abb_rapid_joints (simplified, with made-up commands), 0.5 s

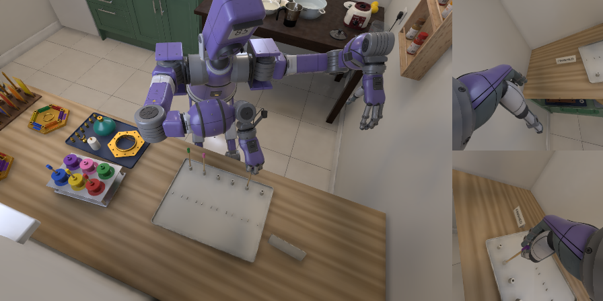R joints 131 16 -86 112 62 -89 84, 485 77 186, 0 0 -100, 98 20 0, 4, tips 15 37 124, 24 57 126, 6 55 126, -10 41 62. L joints 129 89 -49 105 92 -99 16, 412 440 354, 0 0 -100, -100 0 0, 96, tips 15 12 123, 21 -106 124, 4 -106 125, -13 -107 122. Torso joints 315. Base. Camera 904 -128 944, -55 13 -83, 15 99 5
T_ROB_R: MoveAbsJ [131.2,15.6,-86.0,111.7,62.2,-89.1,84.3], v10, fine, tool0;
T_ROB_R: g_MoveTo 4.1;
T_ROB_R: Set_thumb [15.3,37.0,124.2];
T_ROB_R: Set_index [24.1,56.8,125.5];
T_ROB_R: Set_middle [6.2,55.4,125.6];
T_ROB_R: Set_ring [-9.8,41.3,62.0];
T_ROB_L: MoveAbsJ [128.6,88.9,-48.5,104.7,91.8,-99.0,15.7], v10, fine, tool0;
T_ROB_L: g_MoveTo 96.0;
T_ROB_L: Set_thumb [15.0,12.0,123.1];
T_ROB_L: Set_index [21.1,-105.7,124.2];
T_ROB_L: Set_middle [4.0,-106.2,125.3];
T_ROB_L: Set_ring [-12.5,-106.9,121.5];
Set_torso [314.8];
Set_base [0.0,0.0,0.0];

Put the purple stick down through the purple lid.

T_ROB_R: MoveAbsJ [139.2,17.3,-78.8,109.0,72.1,-97.8,84.8], v200, fine, tool0;
T_ROB_R: g_MoveTo 0.0;
T_ROB_R: Set_thumb [15.6,40.8,123.4];
T_ROB_R: Set_index [22.9,54.2,125.0];
T_ROB_R: Set_middle [6.1,54.1,125.1];
T_ROB_R: Set_ring [-9.8,40.9,62.4];
T_ROB_L: MoveAbsJ [128.3,89.1,-48.8,104.9,91.9,-98.6,15.8], v10, fine, tool0;
Set_torso [316.9];
Set_base [0.1,0.1,0.0];
